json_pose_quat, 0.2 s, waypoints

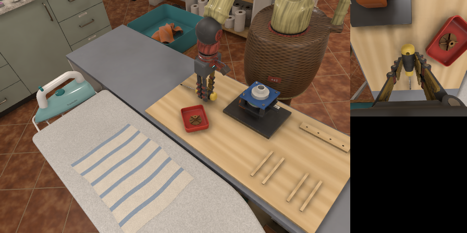R 516 -226 55, -3 -6 -100, 93 -36 -1, 31. Camera 1192 33 747, -56 -35 -75, -41 90 -12
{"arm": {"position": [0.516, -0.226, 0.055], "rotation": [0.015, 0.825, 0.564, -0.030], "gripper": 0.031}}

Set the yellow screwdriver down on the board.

{"arm": {"position": [0.517, -0.223, 0.038], "rotation": [-0.002, 0.826, 0.564, -0.003], "gripper": 0.028}}
